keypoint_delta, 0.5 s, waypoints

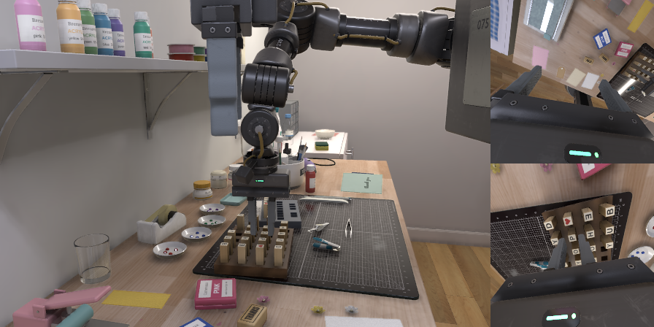R 28 306 771, 0 100 0, -98 0 17, 24. L -16 35 377, 0 100 0, 2 0 100, 110. Base. Camera 1106, 0 22 98, 100 2 0

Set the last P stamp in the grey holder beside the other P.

R500531500500500499500500500 L500500500
